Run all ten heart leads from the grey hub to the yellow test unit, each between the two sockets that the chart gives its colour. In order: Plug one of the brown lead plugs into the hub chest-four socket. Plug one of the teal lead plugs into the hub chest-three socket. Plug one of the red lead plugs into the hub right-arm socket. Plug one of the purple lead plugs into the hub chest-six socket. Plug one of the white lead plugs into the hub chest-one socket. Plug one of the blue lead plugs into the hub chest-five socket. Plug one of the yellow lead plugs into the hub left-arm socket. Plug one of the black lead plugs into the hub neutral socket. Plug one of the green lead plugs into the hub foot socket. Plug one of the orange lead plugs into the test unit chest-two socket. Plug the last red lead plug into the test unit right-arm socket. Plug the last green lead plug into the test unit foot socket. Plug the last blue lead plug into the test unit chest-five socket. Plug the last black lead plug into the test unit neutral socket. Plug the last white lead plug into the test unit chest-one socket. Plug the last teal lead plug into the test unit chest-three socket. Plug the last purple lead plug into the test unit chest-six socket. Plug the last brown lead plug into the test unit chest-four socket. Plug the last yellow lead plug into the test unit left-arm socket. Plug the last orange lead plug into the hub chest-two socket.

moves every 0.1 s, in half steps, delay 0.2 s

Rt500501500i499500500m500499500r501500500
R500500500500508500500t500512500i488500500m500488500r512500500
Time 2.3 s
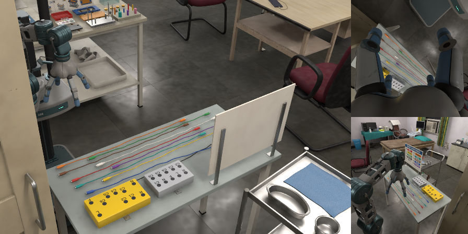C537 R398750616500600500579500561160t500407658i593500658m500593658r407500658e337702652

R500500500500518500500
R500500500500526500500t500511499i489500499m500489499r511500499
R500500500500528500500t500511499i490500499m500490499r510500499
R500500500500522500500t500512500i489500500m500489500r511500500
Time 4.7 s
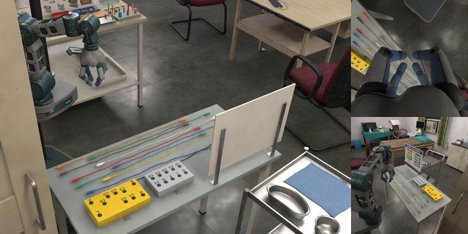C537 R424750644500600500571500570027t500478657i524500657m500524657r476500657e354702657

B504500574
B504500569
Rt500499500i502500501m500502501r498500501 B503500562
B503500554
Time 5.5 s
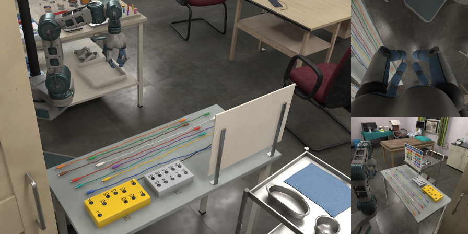C537 R442750685500600500539500592028t500476657i524500657m500524657r476500657e372702671

R499500496 B504500502
B512500499
B521500499
B531500500
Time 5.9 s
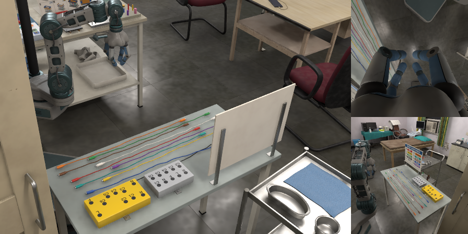C537 R443750687500600500537500593028t500476657i524500657m500524657r476500658e374702673

B539500501
B547500501
B554500501
B560500500
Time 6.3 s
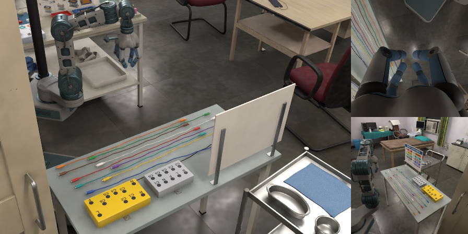C537 R457750684500600500537500593028t500476657i524500657m500524657r476500658e386702670

B564500500
B566500500
B568500500
B568500500
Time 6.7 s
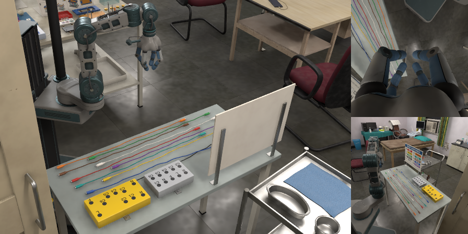C537 R484750680500600500537500593028t500476657i524500657m500524657r476500658e412702666

B566500500
B563500500
B559500500
B554500500
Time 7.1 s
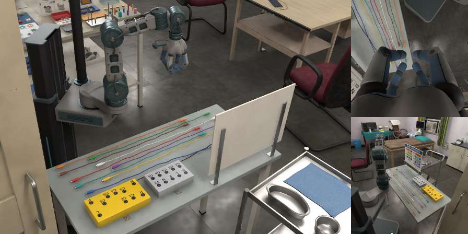C537 R513750675500600500537500593028t500476657i524500657m500524657r476500658e441702661

B547500500
B539500500
B530500500
B520500500
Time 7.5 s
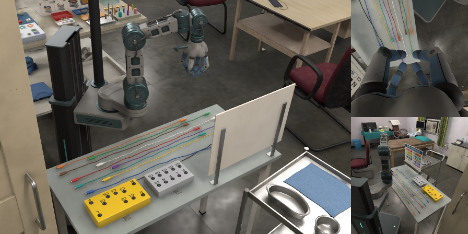C537 R535750671500600500537500593028t500476657i524500657m500524657r476500658e464702657

B511500500
B503500497
B500500489
B500500476
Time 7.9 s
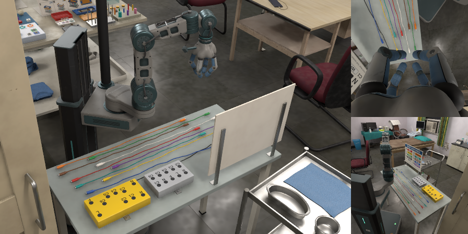C537 R543750670500600500537500593028t500476657i524500657m500524657r476500658e474702655

R501500497 B501500463
B501500452
B501500443
R499500498 B502500435
